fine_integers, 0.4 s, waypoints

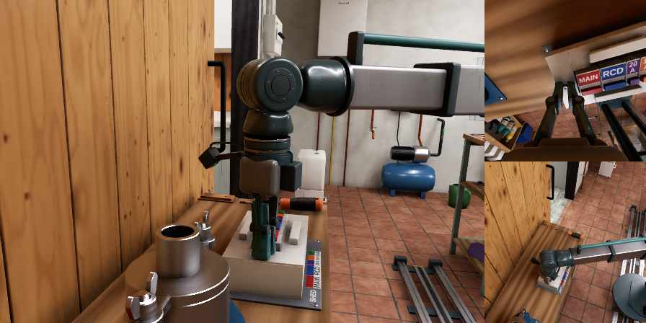R 700 400 74, 0 0 -100, -24 -97 0, 8. Camera 629 918 309, 19 -96 -21, -98 -20 2
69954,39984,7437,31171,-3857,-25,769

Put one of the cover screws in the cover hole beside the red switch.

70034,40049,7238,24798,-19295,-27,0
